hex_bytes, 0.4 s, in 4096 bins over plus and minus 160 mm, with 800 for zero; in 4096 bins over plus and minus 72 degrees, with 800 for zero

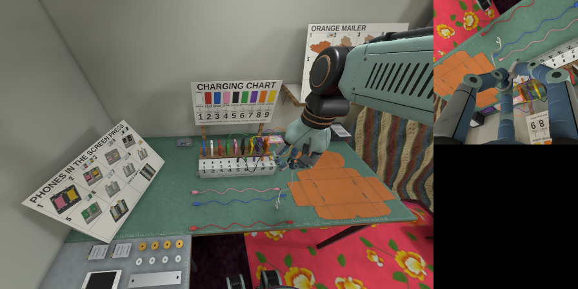R 211 347 270, 0 100 1, -54 0 84, 8, tips 0 -5 146, 21 12 145, -4 5 148. Base. Camera 695, 0 71 71, 100 0 0

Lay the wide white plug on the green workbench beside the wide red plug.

B78A06A04800800800F498008167FC7F07EC7FC8177F67E5800800800
